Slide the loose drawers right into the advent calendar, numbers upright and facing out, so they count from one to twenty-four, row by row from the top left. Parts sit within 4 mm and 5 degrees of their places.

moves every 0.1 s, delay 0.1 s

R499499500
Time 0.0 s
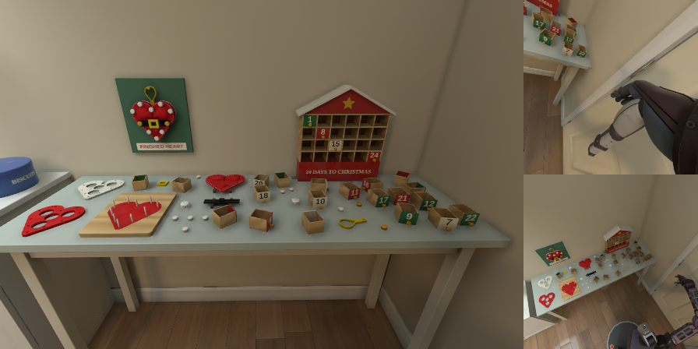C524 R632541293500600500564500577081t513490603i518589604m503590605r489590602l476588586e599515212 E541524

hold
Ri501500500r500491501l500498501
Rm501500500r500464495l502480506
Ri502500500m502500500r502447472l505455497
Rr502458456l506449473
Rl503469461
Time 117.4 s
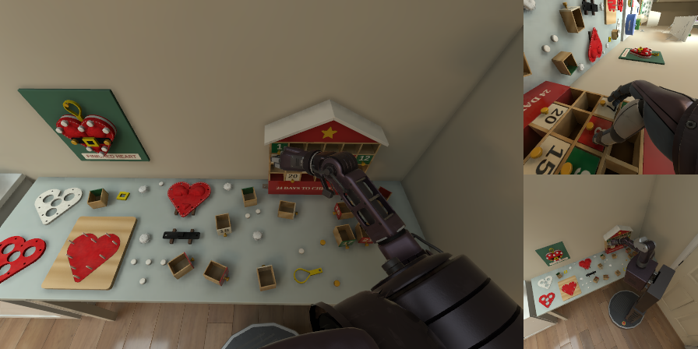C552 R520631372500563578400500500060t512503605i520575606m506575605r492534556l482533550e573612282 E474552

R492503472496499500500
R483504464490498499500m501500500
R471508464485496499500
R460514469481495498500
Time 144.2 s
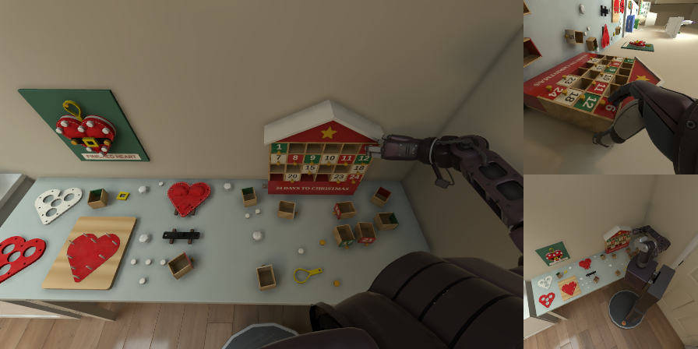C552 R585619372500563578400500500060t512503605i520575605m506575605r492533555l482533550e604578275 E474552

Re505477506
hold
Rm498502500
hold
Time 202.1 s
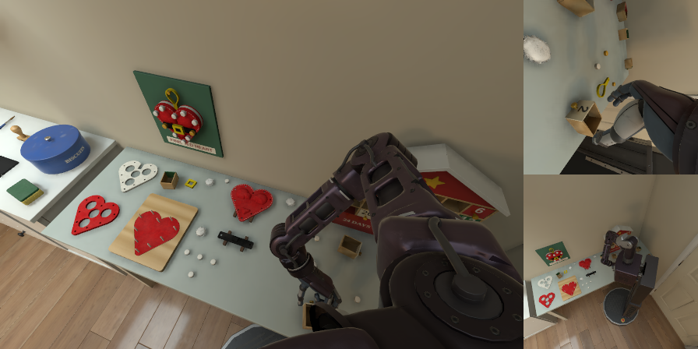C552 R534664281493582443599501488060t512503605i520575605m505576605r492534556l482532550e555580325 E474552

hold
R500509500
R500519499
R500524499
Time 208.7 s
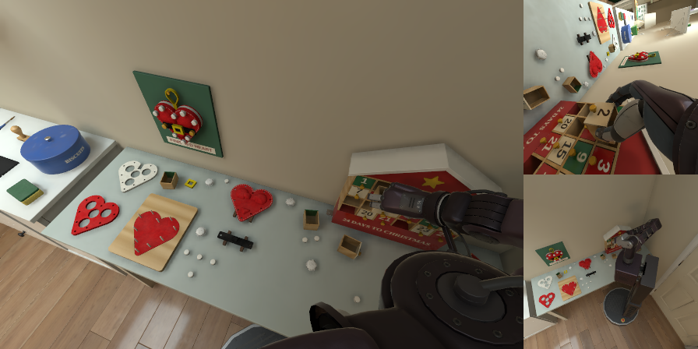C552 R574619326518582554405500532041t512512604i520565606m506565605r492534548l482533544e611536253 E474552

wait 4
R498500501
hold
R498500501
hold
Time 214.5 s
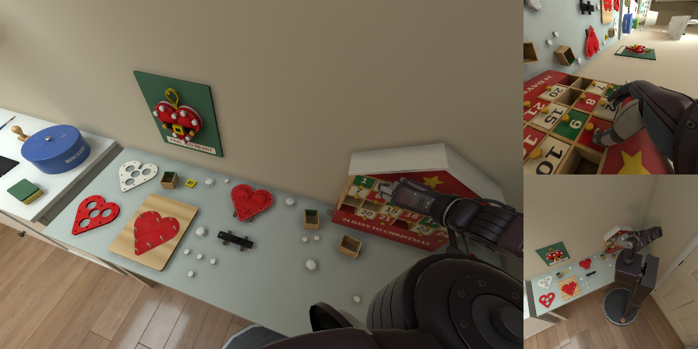C552 R585619335525563574405500532060t512503605i520575605m506574605r492534556l482533550e611552245 E474552

R478501469496503503500m500506500
R470502466491506505500i500501500m500501500
R464503473485510508500
R460505484480513512500m500498500
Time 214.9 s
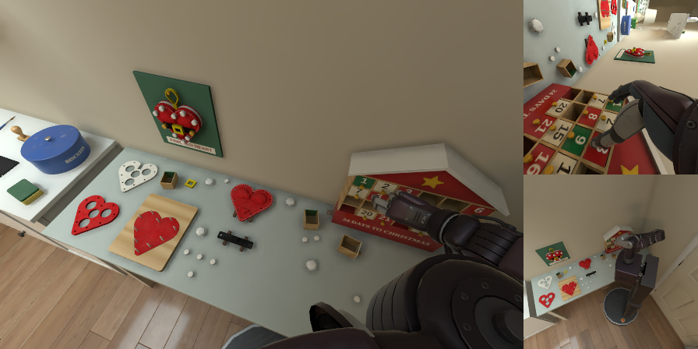C552 R577620324526568569407498536071t512498605i520580605m505582605r492534556l482533550e608554235 E474552

R458507495478514515500
R459508502479515516500
R461509505481516516500
R464510506483517516500
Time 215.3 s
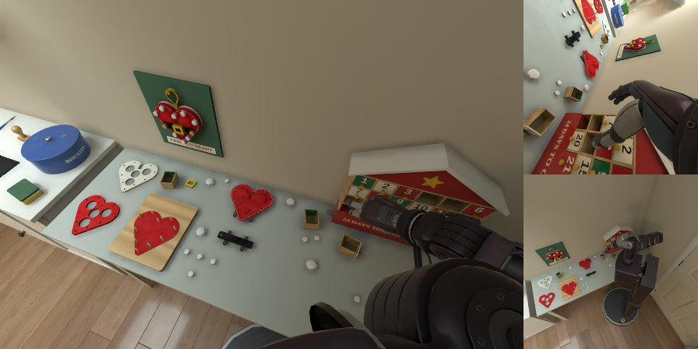C552 R562623319522588542416494555070t512498605i520580605m505580605r492534556l482533550e609563239 E474552

R469512507486517516500
R474513508488517514500
R485510508492513509500e504498528
R490506505495508506500e512468538
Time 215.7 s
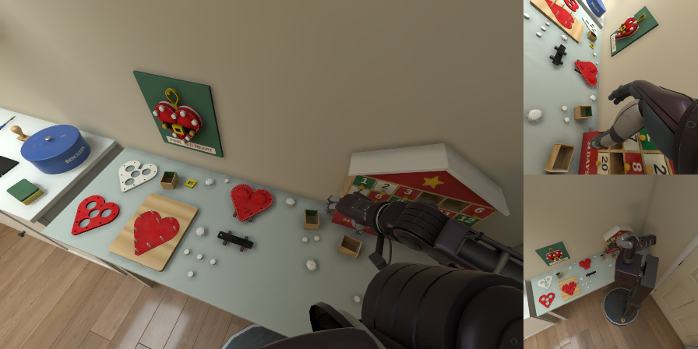C552 R549628321509598519433492574070t512498605i520580605m505580605r492534556l482533550e607577248 E474552

R491505503497505505500e512460540
R490506503498506504500e505471538
R492507504498507504500e502475536
R491507504497508504500e499478537
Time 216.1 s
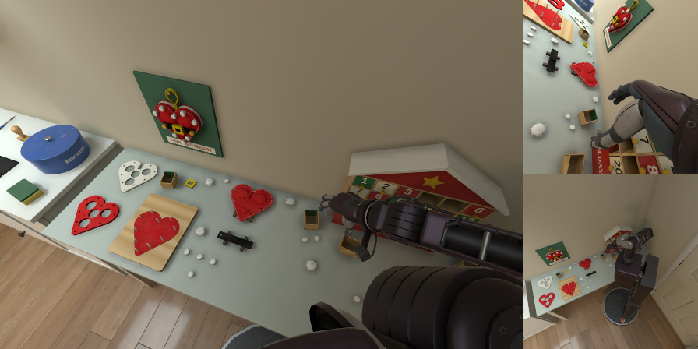C552 R546631322504599513442492581070t512498605i520580605m505580605r492534556l482533550e610565264 E474552

R491508505497509505500e495483537
R491510507497510504500e491488539
R491512510497512504500e488489543
R491514513497514503500e483491547
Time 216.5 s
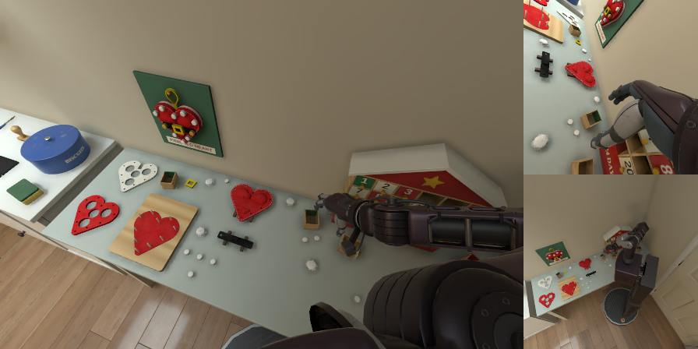C552 R542634324499600509452492587070t512498605i520580605m505580605r492534556l482533550e608558279 E474552

R492517518497518503500
R494522523497521502500e470500551
R498530532496524500500e466508549
R501536538496526499500e465517542
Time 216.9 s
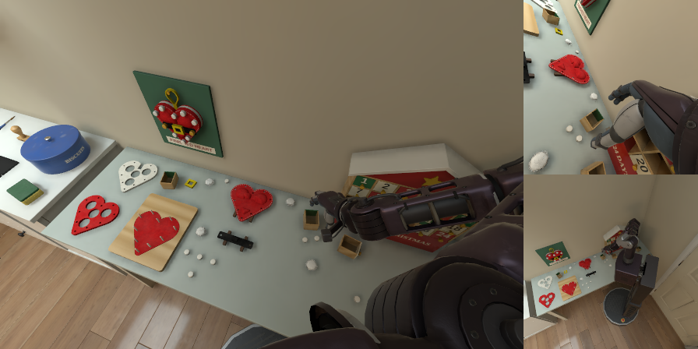C552 R540641331497600505474494596070t512498605i520580605m505580605r492534556l482533550e599555299 E474552

R503538536496524498500e468522532
R503536527497519498500e474526520
R502530516e483522510
R501523507500504499500e491518503
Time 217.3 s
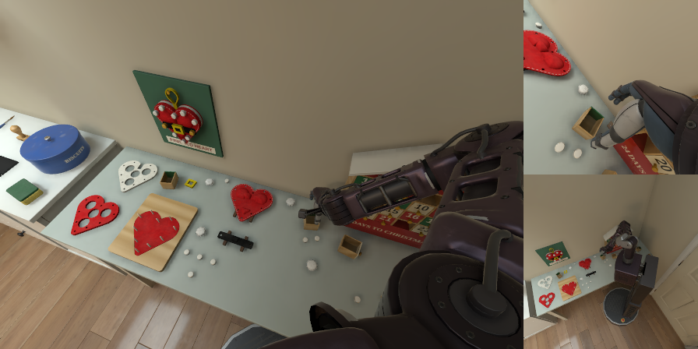C552 R541656344499600500505500600070t512498605i520580605m505580605r492534556l482533550e586563312 E474552

R501515502
R500508500
R500503500
hold
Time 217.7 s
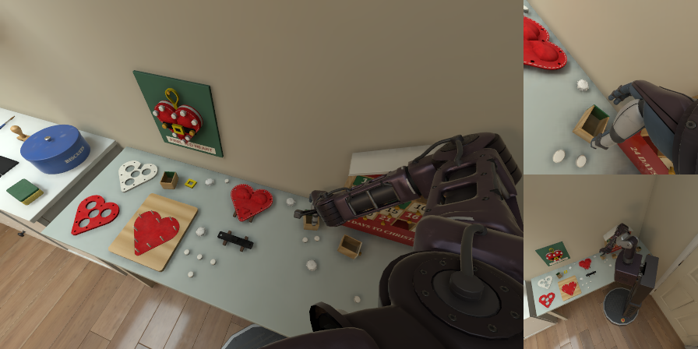C552 R541663347500600500509500600070t512498605i520580605m505580605r492534556l482533550e583569313 E474552

hold
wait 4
R500499499
hold
hold
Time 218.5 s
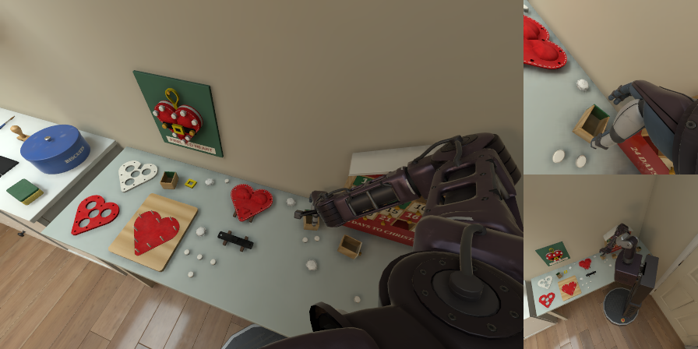C552 R541664347500600500509500600070t512498605i520580605m505580605r492534556l482533550e583569313 E474552

hold
R499510499
R500519499
R500524499
R499522499500499500500t500504500i500496500m500496500
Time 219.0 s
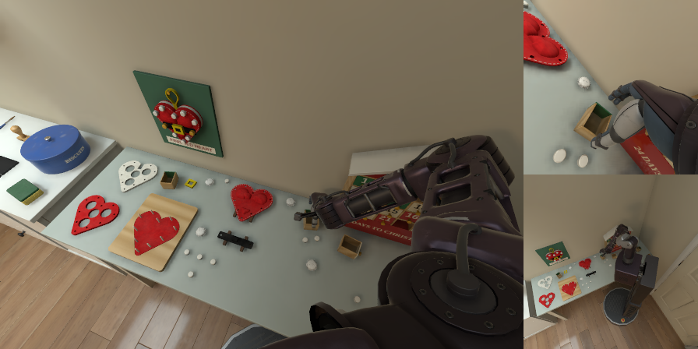C552 R542667346500600500509500600070t512498605i520580605m505580605r492534556l482533550e581571314 E474552

R499516499t500505501i500498500m500497500
R499510499t500503500i500497500
R499505499t500505500i500498500m500497500
Rt500500499i500499500m500499500
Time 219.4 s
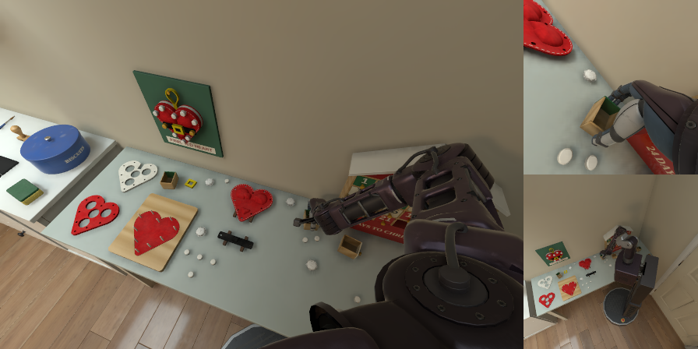C552 R542674346500600500508500600064t513502605i520578605m505578605r492534556l482533550e578576314 E474552

Rt500505500i500497500m500496500r500500499
R500499500i500496500m500495500r500501500
Rt500505500i500496500r500501500
Ri500496500m500495500
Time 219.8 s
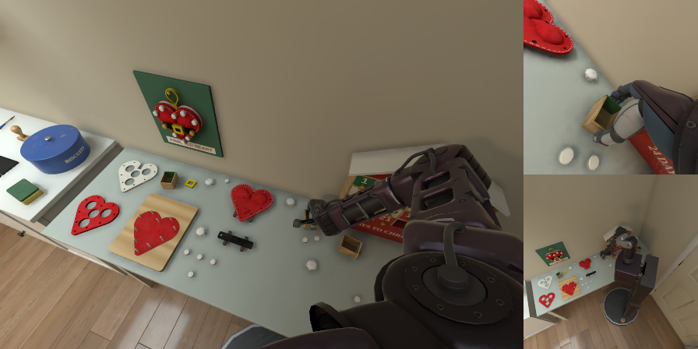C552 R542675346500600500508500600056t513506605i520574605m505574605r492534555l482533550e578576314 E474552

Rt500498500i500496500m501500500
Rt500503500i500499500m500498500r500499500
Rt501512499i500497500m500496499r500500498l501500499
Rt501520498i500494500m500492499l501500498
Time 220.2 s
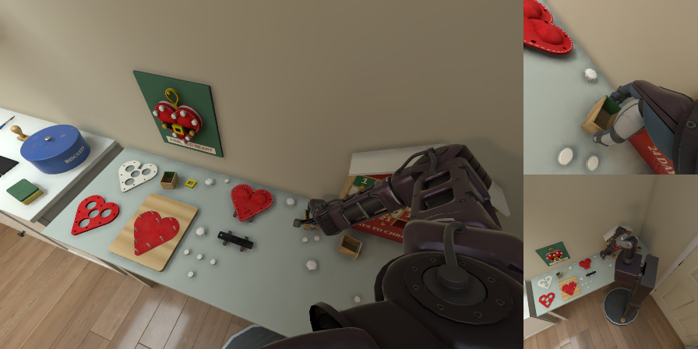C552 R542675346500600500508500600054t513505605i520571605m505572605r492534555l482533550e578576314 E474552

Rt501519498i499492499m500491498r500500497
Rt501519498i499490499m500489498l500500498
Rr500500498l500500498
Rr500500498
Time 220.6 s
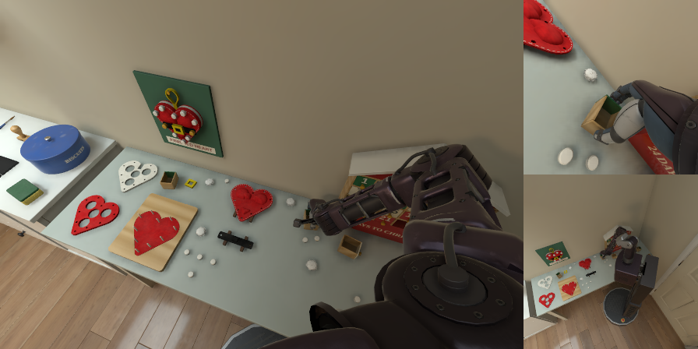C552 R542675346500600500508500600051t513508604i520571605m505571605r492534552l482533548e578576314 E474552

Rr500500498l501500498
hold
Rr500500498l500500498
R498493499
R497482498
R493470495501497500500t500519498r500501499l500501499e512481498
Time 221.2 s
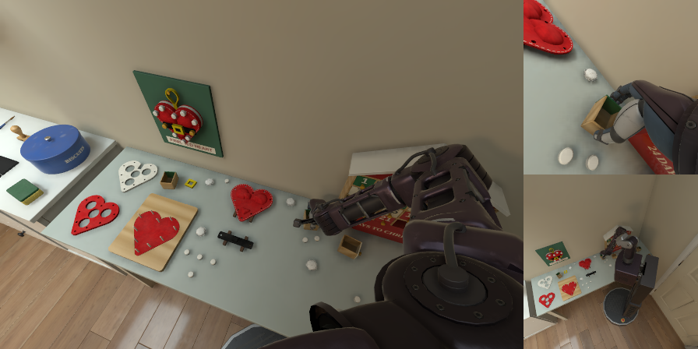C552 R542674346500600500508500600051t513508604i520571605m505571605r492534549l482533544e579576314 E474552

R487461490502492500500e515478496
R478459483503484500500e516479494
R470464478504477500500r499501499l500501499e512486494
R463472473506472501500e507492496
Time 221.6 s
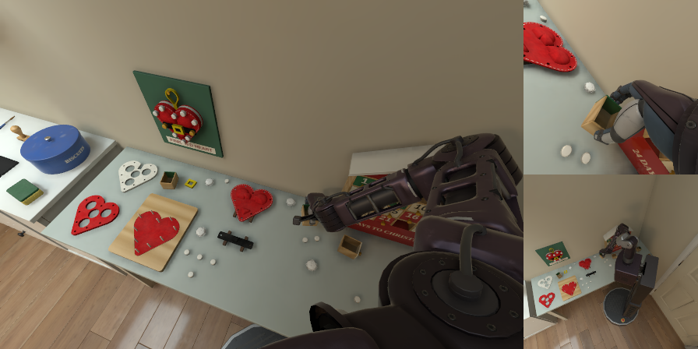C552 R537660343500600502497498600051t512508604i520571605m505571605r492535548l482534543e584568313 E474552

R459480470506470502500
R457486468505469502500
R459490470504470503500e498507500
R462492473504470503500
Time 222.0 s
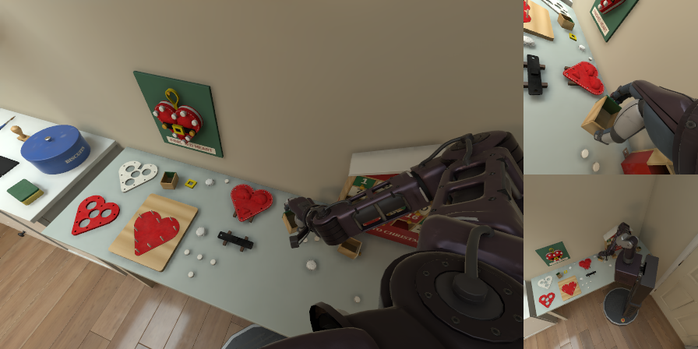C552 R521651332496599510458490590051t512508604i520571605m505571605r491535547l482535543e585567312 E474552

R466494476504470503500
R470495479503469503500
R475496482501469503500
R479496485501469502500
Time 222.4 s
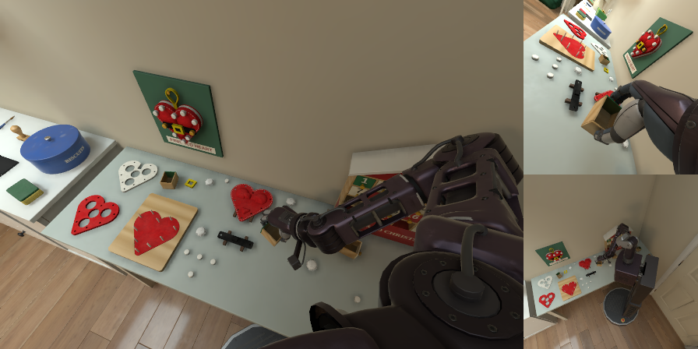C552 R507648322488599512426483565051t512508604i520571605m505571605r491535547l482535543e583569313 E474552

R482497487501470502500e494491508
R484498490500470502500
R487499492499469501500
R490500495499469499500
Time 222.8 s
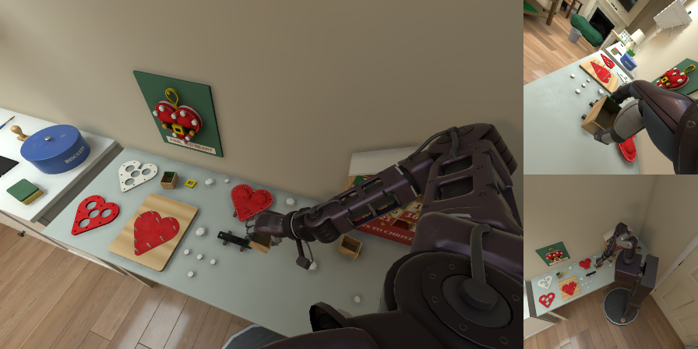C552 R500647316481598506406480528051t512508604i520571605m505571605r491535547l482535543e580566316 E474552

R493500496500469499500
R495501499500470498500
R499502500500470497500
R502503503500470496500e482495511
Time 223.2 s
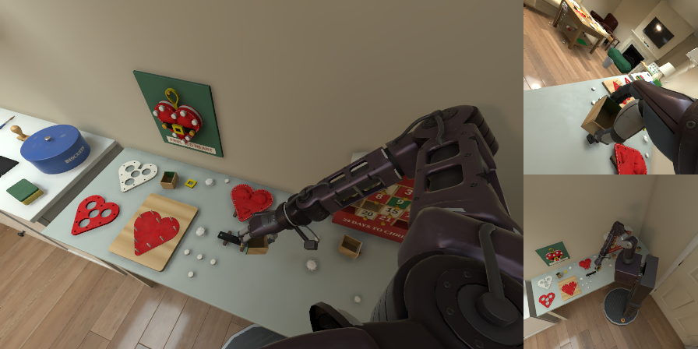C552 R497648315482598498403481485051t512508604i520571605m505571605r491535547l482535543e573562322 E474552

R505504505501470496500
R510506507502470496500e488506505
R513506510503470496500e490509503
R517509512503470495500e489510503
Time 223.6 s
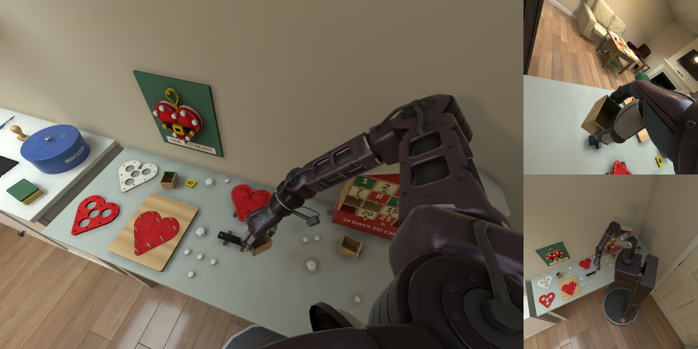C552 R499649317489599493417487446051t512508604i520571605m505571605r491535547l482535543e567561326 E474552

R520512514504470495500e485506505
R520517515505470496500
R519524514505470496500
R516531511505475497500
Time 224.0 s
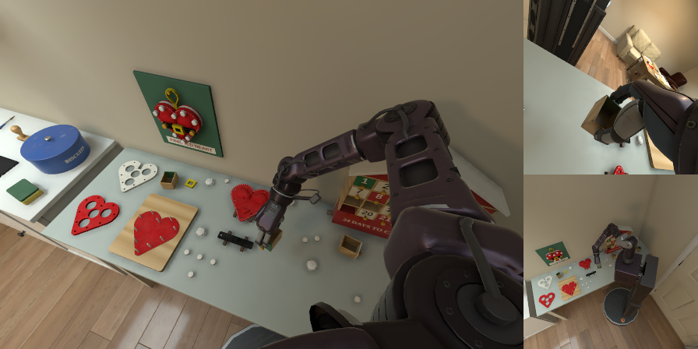C552 R507654323497600496445495416051t512508604i520571605m505571605r491535547l482535543e561565327 E474552

R513537508503485498500
R509536505502493499500
R505530502
R501521500
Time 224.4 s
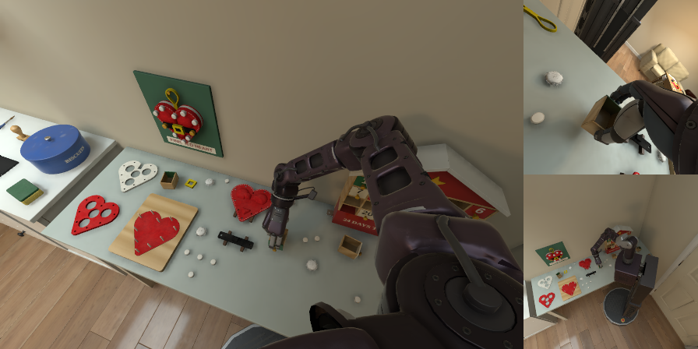C552 R513668327500600499468499405051t512508604i520571605m505571605r491535547l482535543e553574327 E474552

R499513499
R499506499
Rt502520498r500501499
hold
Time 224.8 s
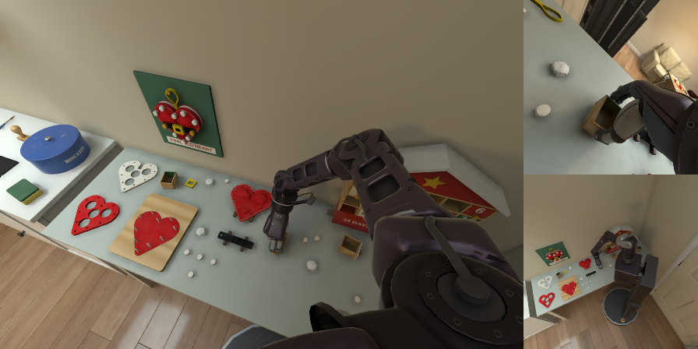C552 R514675327500600500468500405051t512508604i520571605m505571605r491535547l482535543e550579326 E474552

hold
Rt500510499i500495500m500495499
R500500499500501500500t499500500i500499500m500499500
Rt499498500i500502500m500502500r500499500
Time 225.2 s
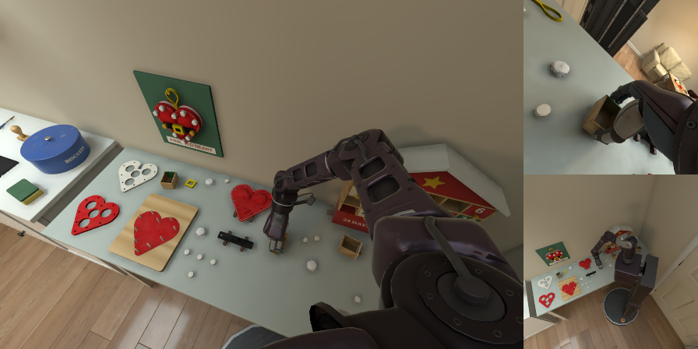C552 R514675327500600500468500405052t513507605i520571605m505571605r491536547l482535543e550579326 E474552

R500499499t500496500i500504500m500504500
Rt500492500i500510500m500510500r500499502l500500501
R499497499i500508500m500508500r500499503l500498504
R500493499i500504500m500504500r500499506l500499503
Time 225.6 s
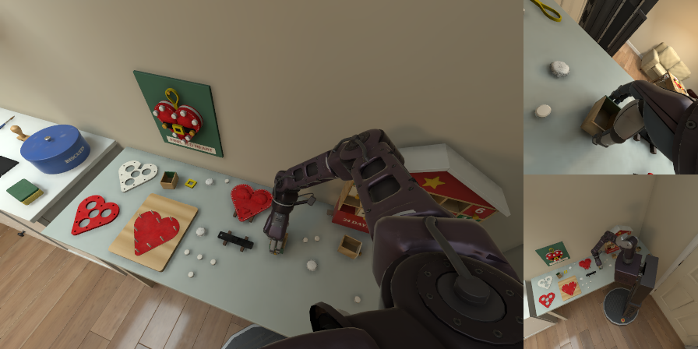C552 R514675327500600500467500406066t512500605i520579605m505579605r491535548l482535543e550579326 E474552

R500489499t500499500l501499505
R500487499r500499503
R499487499r500500502l501499503
R499491499r500500502
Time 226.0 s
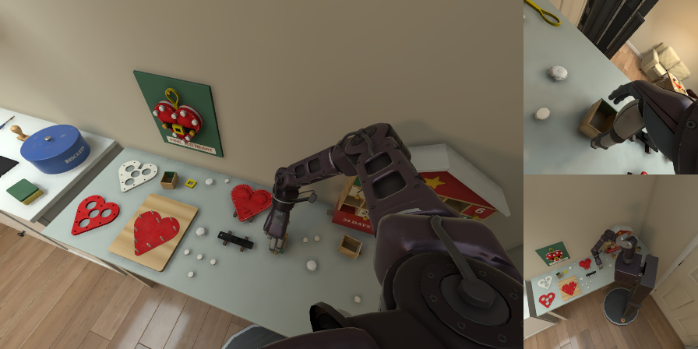C552 R514670327500600500467500406070t512498605i520581605m505580605r492534553l482533549e552576327 E474552

R500496499l500500501
Rr500500501
hold
hold
R498489499t500505500i500495500m500495500
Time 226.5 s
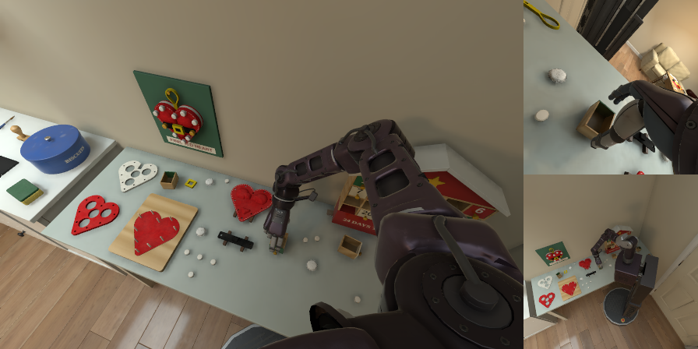C552 R514669327500600500467500406070t512498605i520581605m505580605r492534555l482533550e553574327 E474552

R495478498500501501500
R491469497501505507500t500504500
R486468495502509513500t500505500i500497500m500497500
R481472493503514519500t500501500i500499500m500499500
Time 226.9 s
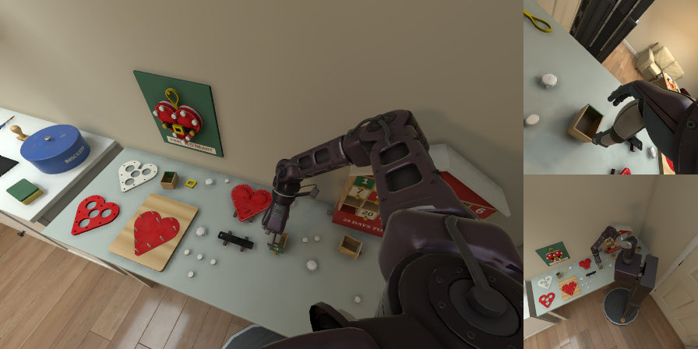C552 R511660327494600501463499407061t513503605i520576605m505576605r492534555l482533550e557569328 E474552

R476477492505516521500
R473481491506518522500i500501500m500501500
R471485490507518521500t500499500
R472488490509519521500
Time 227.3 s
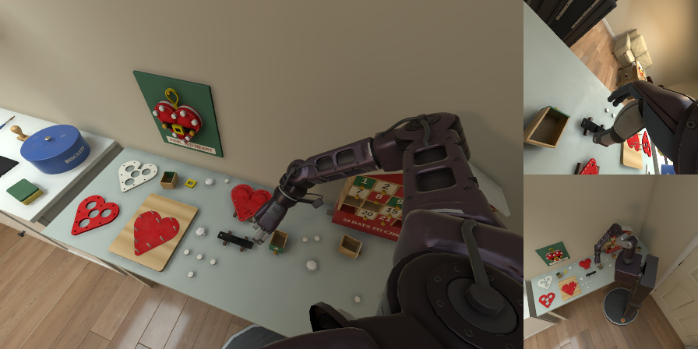C552 R501651324468594512445492417059t513504605i520575605m505575605r492534555l482533550e570567323 E474552

R475489490510520519500
R479491491511521517500
R482493491512522515500
R486495492512523512500
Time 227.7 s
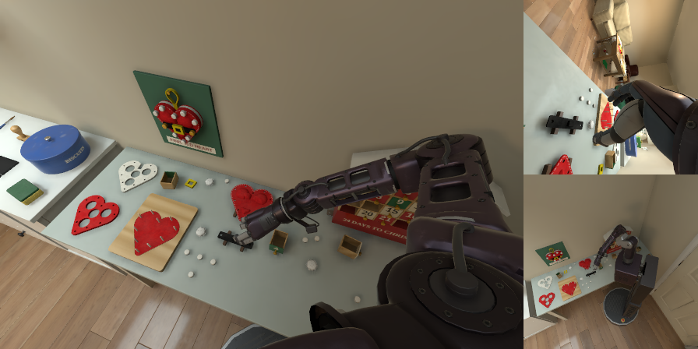C552 R491647322452581535427486434060t512503605i520576605m505575605r492534555l482533550e578572316 E474552

R490496493511525509500
R495498494509526505500
R500499495507527502500
R507501497503527498500
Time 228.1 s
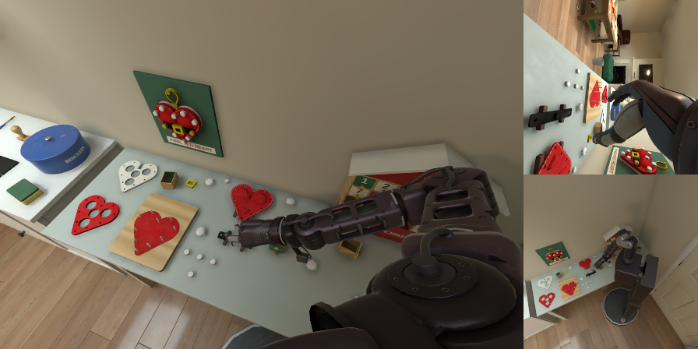C552 R488645320461569561410485460060t512503605i520576605m505575605r492534555l482533550e583582308 E474552

R513504499499527496500
R522507501496527494500
R528509503493527493500
R532513504490526493500
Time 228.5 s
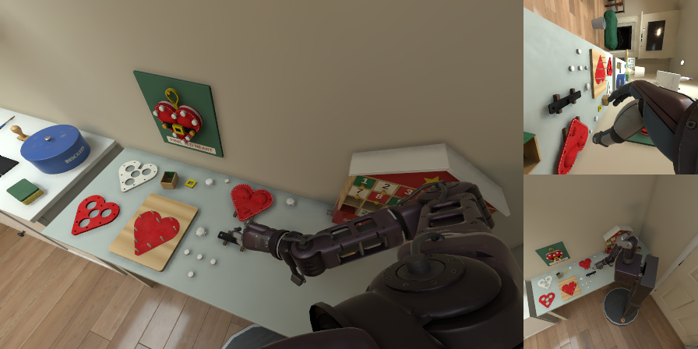C552 R496647321490572569401490497060t512503605i520576605m505575605r492534555l482533550e583587304 E474552

R533518505489525494500
R528524505491520496500
R521528503493514497500
R512527501496507499500
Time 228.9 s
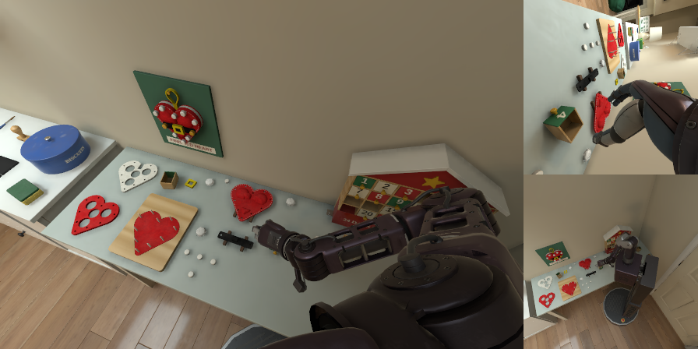C552 R509655322516581557404499528060t512503605i520576605m505575605r492534555l482533550e584588302 E474552

R506522501
R502515500500501500500
R500509500
hold
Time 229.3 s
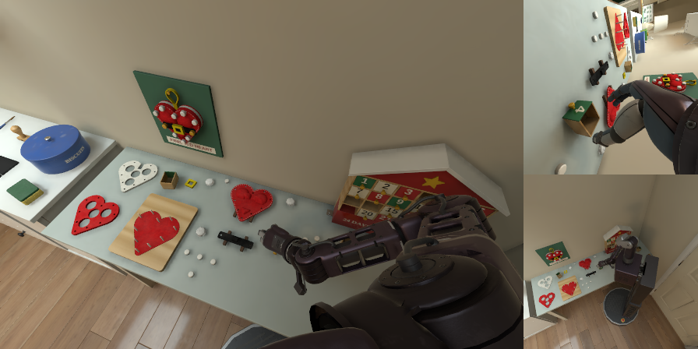C552 R512663323519582554406500533060t512503605i520576605m505575605r492534555l482533550e583591300 E474552

hold
hold
R499510499
R499519499
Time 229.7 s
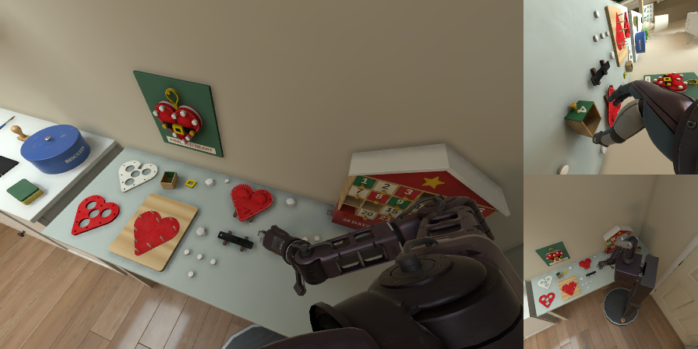C552 R512664323519582554406500533060t512503605i520576605m505575605r492534555l482533550e583592300 E474552

R499524500
R499522500t500503500i500496500m500496500e492509499
R500517499t500504500i500497500m500497500
R499511500t500503500i500497500m500497500
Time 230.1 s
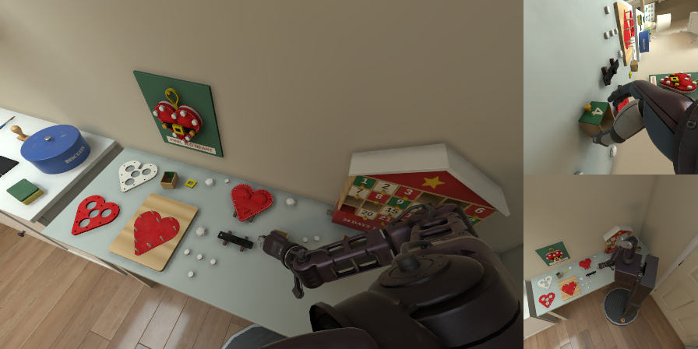C552 R512673323519582554405500533056t513505605i520574605m505574605r492534555l482533550e580596298 E474552

Rt500506500i500497500m500497500
R499502500t500499500i500499500m500499500
R499500499t500499500
Rt500504500i500495500m500495500
Rt500504500
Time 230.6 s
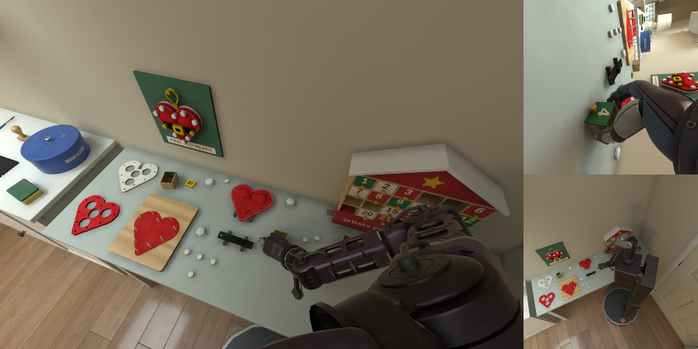C552 R512675323519582554405500533051t513507605i520571605m505571605r492534555l482533550e579598298 E474552

Rt500504500i500495500m500495500
Rt500500499i500499500m500498500
Rt500507499i500497499m500498499
Rt501515498i500494499m500495498r500500498l500500498
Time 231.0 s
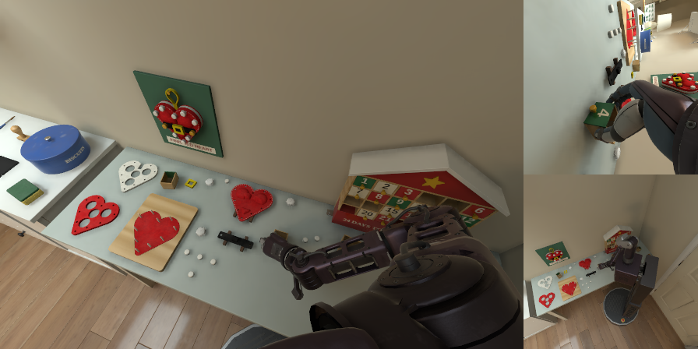C552 R512675323519582554405500533044t513510605i520567605m505567605r492534555l482533550e579598298 E474552

Rt501519497i499492499m500492498
Rr500500497l501500498
Rt501518497i499490499m500490498l501501498
Rr500500498
Rr500500498l500500498
hold
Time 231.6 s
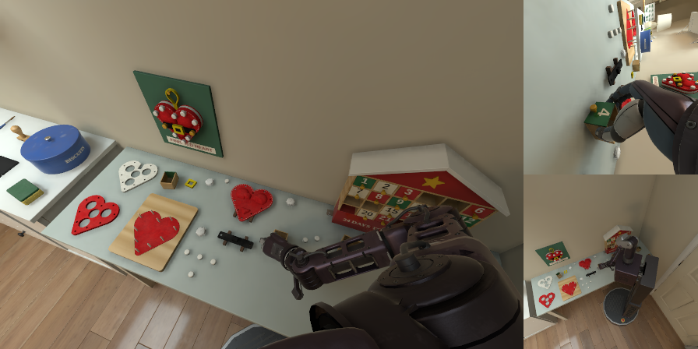C552 R512675323519582554405500533041t513512604i520566605m506566605r492534551l482534546e579598298 E474552

Rr500500498l500500498
R499498500
R500489500
R500477500r500501498l500501498
R502462502
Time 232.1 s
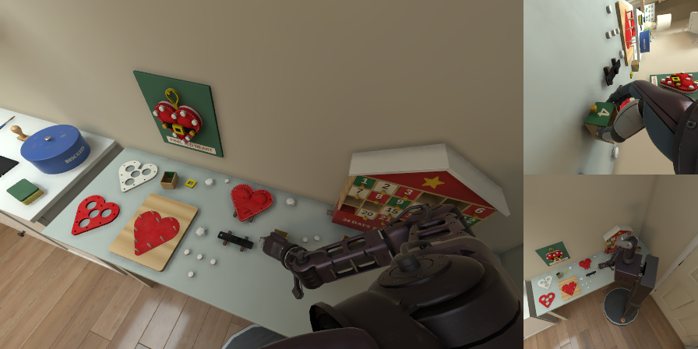C552 R512672323519582554405500533041t513512604i520566605m506566605r492534549l482534544e580597298 E474552

R504452505
R507445509
R511443511
R516442516m499491498r500501499
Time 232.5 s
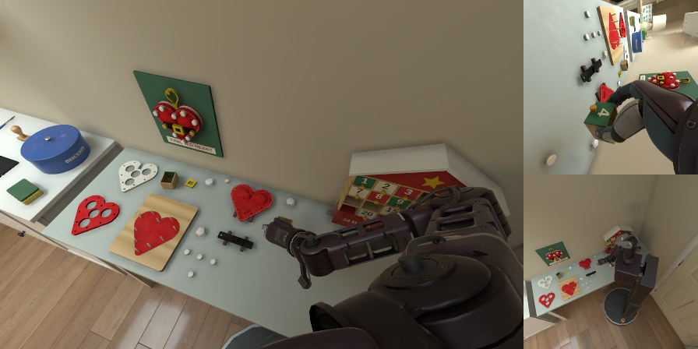C552 R514653325519582554405500533041t513512604i520566605m506566605r492534548l482535543e586587301 E474552

R522444518
R530448515
R536453509
R544458503
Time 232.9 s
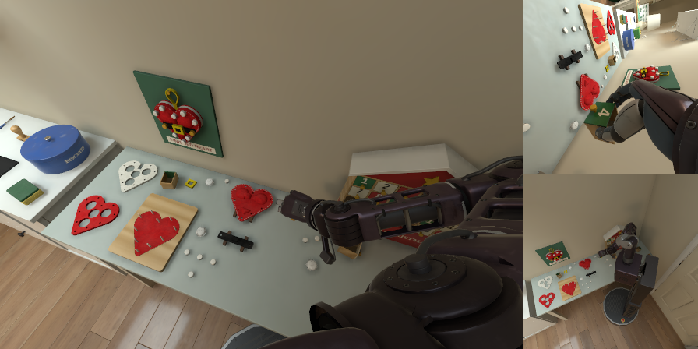C552 R524631331519582554405500533041t513512604i520566605m505566605r492535547l482535543e596567300 E474552

R549464497e522432461
R554472491e517435453
R556479487e513444446
R558487483e509460441
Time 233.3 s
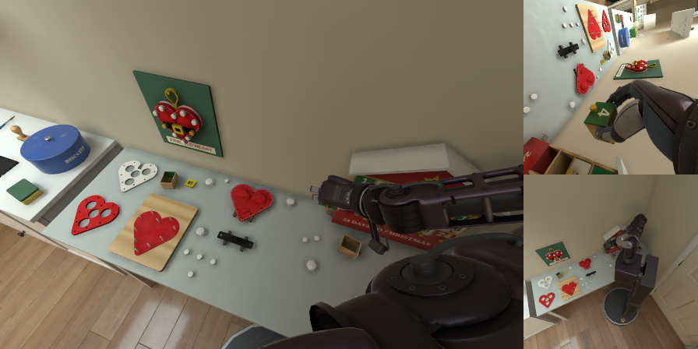C552 R545618330518582554405500532041t513512604i520566605m505566605r492535547l482535543e606540285 E474552

R559493480e508479432
R559499477e507500423
R558503476
R557506476
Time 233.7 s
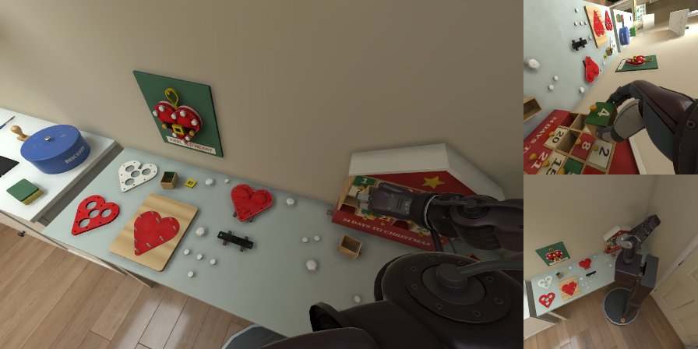C552 R569615322519582555405500533041t513512604i520566605m505566605r492535547l482535543e609530258 E474552

R555507478
R550506485
R542505494
R531503504
